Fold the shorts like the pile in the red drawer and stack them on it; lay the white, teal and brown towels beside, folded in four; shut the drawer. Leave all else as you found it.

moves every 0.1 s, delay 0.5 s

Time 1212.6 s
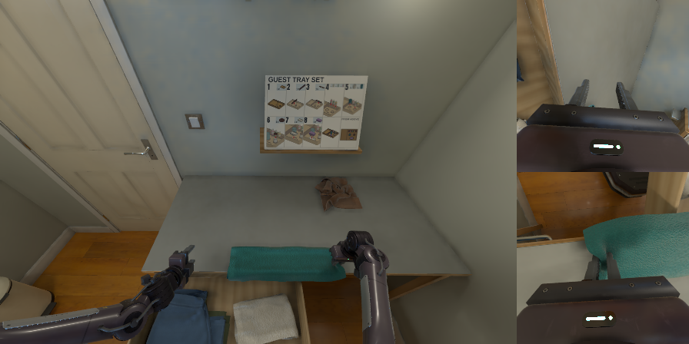C543 R585700319492600500400492500013e559627238 L432679321505564576500423564050e377582246 E500543

Re527494505
R502501500e530492505
Re532490505
Re532488505
R501501499e531487505
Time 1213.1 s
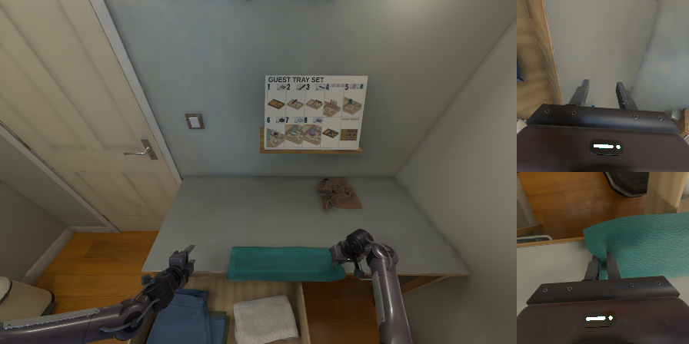C543 R585700319492600500400492500013e568626240 L432680322505564576500423564050e377582246 E500543

R500496498e522490503
R497489497500501499500e508496501
R495483498500500498495e499500501
R493480498500500498495
R492479500500500499495e509494507
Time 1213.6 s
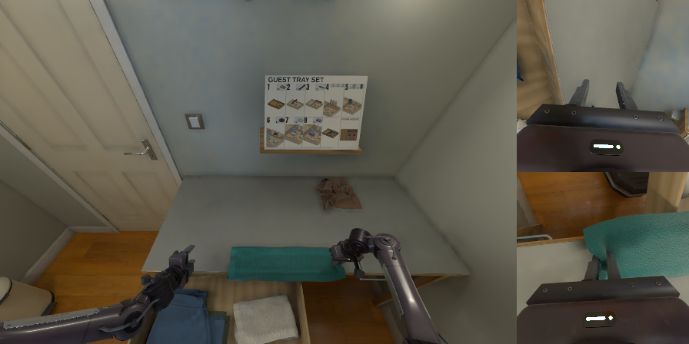C543 R585700319491600500400491500013e584621243 L432680322505564576500423564050e377583246 E500543

R492478501500500499500e533480513
R493479500e543470517
R493481498499500500500e537469517
R487481498499500499500e526474518
R478482498e517478520
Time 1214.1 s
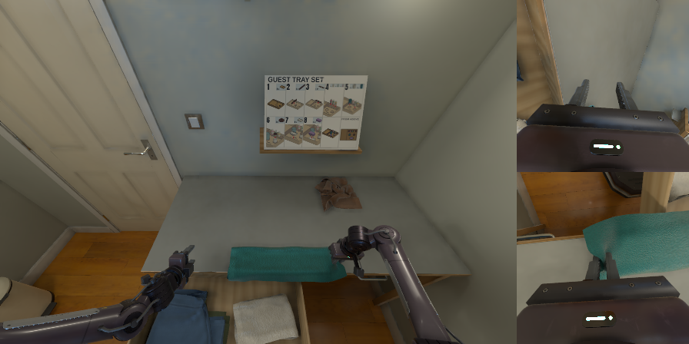C543 R582693319494600500400494500011e588619243 L432679321505564576500423564050e377583246 E500543

R472484498e511480522
R471484499500500500500e507481525
R471484500500500499500e504482527
R472484500e501482528
R472484499e498482528
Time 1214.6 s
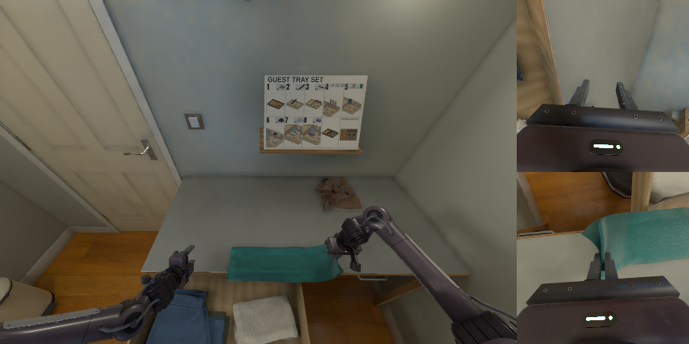C543 R575682319496600500400496500007e605606251 L432679321505564576500423564050e376582246 E500543

R472484499e495482529
R472484499500500499500e492481530
R472484499e489481530
R471490499500499499500e486485528
R471499499e484490525
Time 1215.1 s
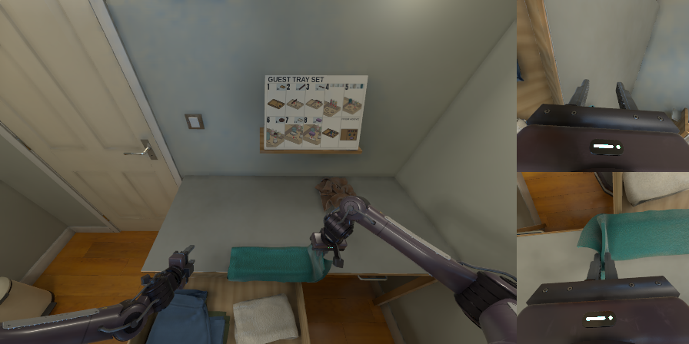C543 R559673319498600500400498501007e610595264 L432679321505564576500423564050e377582246 E500543

R471503499e481492524
R472504499e479492523
R472504499500500500500e477492522
R472503500e476490522
R472503500500500500500e474490521
